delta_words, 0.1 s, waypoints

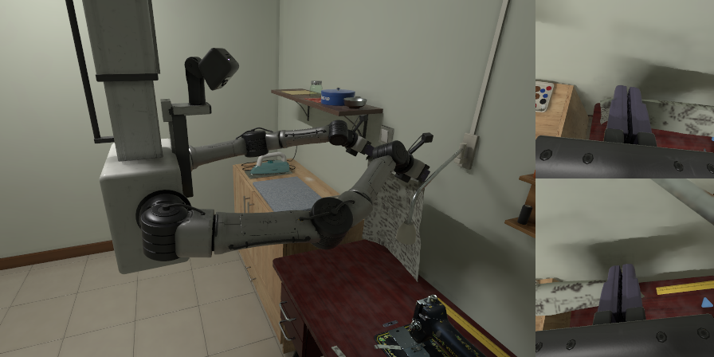R 503 368 942, 81 49 32, 37 1 -93, 2. L 411 368 1201, 84 48 26, 30 -1 -95, 2. Base. Camera 1608, 0 38 93, 100 0 0

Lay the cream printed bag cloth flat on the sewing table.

R left 27 down 63 near 6 tipnear 2 tipleft 5 close 2 L left 27 down 64 near 5 tipnear 1 tipleft 5 close 2 B500499500
